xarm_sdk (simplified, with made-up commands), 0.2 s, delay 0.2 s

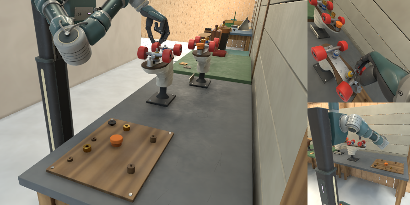R 479 -4 1058, 6 3 -100, 91 41 6, 16, tips 15 30 124, 23 60 125, 6 62 125, -10 43 56, -22 42 51. Base. Camera 815 -921 1199, -32 86 -40, 93 36 5
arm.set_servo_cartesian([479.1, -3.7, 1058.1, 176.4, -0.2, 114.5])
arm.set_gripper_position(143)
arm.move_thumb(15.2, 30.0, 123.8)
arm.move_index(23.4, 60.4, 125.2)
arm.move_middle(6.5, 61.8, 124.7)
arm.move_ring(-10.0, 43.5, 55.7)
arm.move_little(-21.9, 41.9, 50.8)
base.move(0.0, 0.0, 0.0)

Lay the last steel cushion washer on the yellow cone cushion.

arm.set_servo_cartesian([479.1, -1.2, 1046.2, 177.1, -0.6, 114.5])
arm.set_gripper_position(9)
arm.move_thumb(15.9, 38.0, 121.8)
arm.move_index(22.8, 56.5, 123.9)
arm.move_middle(5.9, 57.3, 123.1)
arm.move_ring(-10.4, 42.9, 55.7)
arm.move_little(-21.1, 41.0, 51.6)
base.move(0.0, -0.1, 0.0)
